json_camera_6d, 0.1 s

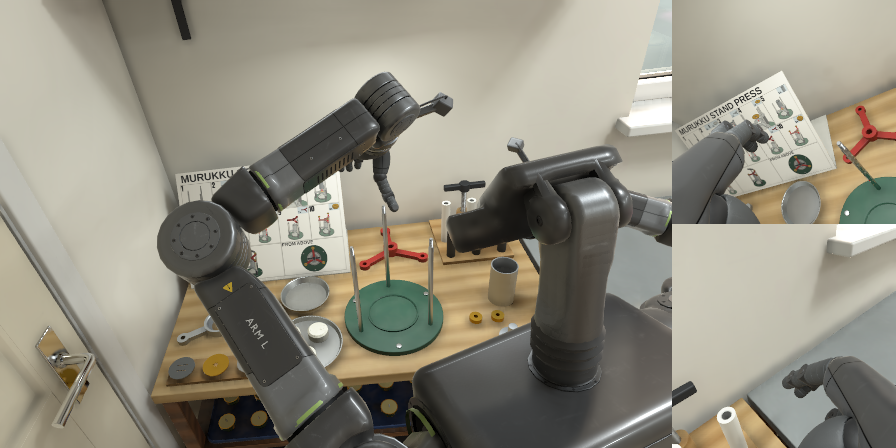R 426 -57 1076, -25 35 90, 84 -39 38, 96, tips 15 -12 123, 24 105 124, 6 106 125, -10 40 67, -22 39 60. L 67 -59 827, 11 81 57, 36 51 -79, 96, tips 15 36 107, 21 -130 107, 4 -131 108, -13 -131 104, -30 -124 85. Base. Camera 794, -11 -81 -58
{"right": {"position": [0.426, -0.057, 1.076], "rotation": [-0.484, -0.852, 0.199, 0.839, -0.387, 0.384], "gripper": 0.096, "thumb": [0.015, -0.012, 0.123], "index": [0.024, 0.105, 0.124], "middle": [0.006, 0.106, 0.125], "ring": [-0.010, 0.040, 0.067], "little": [-0.022, 0.039, 0.060]}, "left": {"position": [0.067, -0.059, 0.827], "rotation": [0.927, -0.292, 0.235, 0.358, 0.505, -0.785], "gripper": 0.096, "thumb": [0.015, 0.036, 0.107], "index": [0.021, -0.130, 0.107], "middle": [0.004, -0.131, 0.108], "ring": [-0.013, -0.131, 0.104], "little": [-0.030, -0.124, 0.085]}, "base": [0.000, 0.000, 0.000]}

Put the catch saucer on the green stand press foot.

{"right": {"position": [0.420, -0.056, 1.079], "rotation": [-0.467, -0.867, 0.172, 0.847, -0.383, 0.369], "gripper": 0.096, "thumb": [0.015, -0.012, 0.123], "index": [0.024, 0.105, 0.124], "middle": [0.005, 0.106, 0.125], "ring": [-0.010, 0.040, 0.066], "little": [-0.021, 0.039, 0.060]}, "left": {"position": [0.067, -0.059, 0.827], "rotation": [0.927, -0.292, 0.235, 0.358, 0.505, -0.785], "gripper": 0.096, "thumb": [0.015, 0.036, 0.106], "index": [0.021, -0.130, 0.107], "middle": [0.004, -0.131, 0.108], "ring": [-0.013, -0.130, 0.105], "little": [-0.030, -0.125, 0.083]}, "base": [0.000, 0.000, 0.000]}
